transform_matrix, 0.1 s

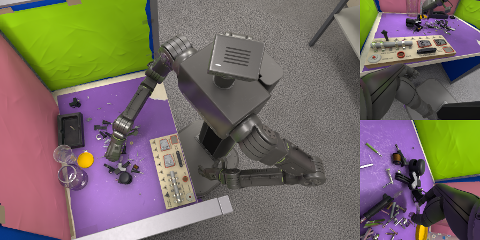R 470 -182 42, 41 -29 -86, 60 80 1, 11, tips 12 22 105, 12 54 106, 6 37 57, -8 35 50, -18 34 46. L 120 127 41, -48 -49 -73, -88 30 38, 81, tips 13 10 103, 18 -89 104, 3 -90 105, -11 -90 102, -24 -88 86. Base. Camera 457 249 1385, -25 -26 -93, -79 61 4
right matrix: -0.692 0.596 0.407 0.470 0.518 0.803 -0.295 -0.182 -0.502 0.007 -0.865 0.042; gripper: 0.011; thumb: 0.012 0.022 0.105; index: 0.012 0.054 0.106; middle: 0.006 0.037 0.057; ring: -0.008 0.035 0.050; little: -0.018 0.034 0.046
left matrix: -0.034 -0.875 -0.482 0.120 -0.818 0.302 -0.490 0.127 0.574 0.378 -0.726 0.041; gripper: 0.081; thumb: 0.013 0.010 0.103; index: 0.018 -0.089 0.104; middle: 0.003 -0.090 0.105; ring: -0.011 -0.090 0.102; little: -0.024 -0.088 0.086
base: 0.000 0.000 0.000

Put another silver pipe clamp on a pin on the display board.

right matrix: -0.690 0.598 0.408 0.469 0.517 0.801 -0.300 -0.183 -0.506 0.003 -0.862 0.042; gripper: 0.000; thumb: 0.013 0.030 0.103; index: 0.013 0.046 0.104
left matrix: -0.034 -0.876 -0.482 0.120 -0.818 0.302 -0.490 0.127 0.574 0.377 -0.727 0.041
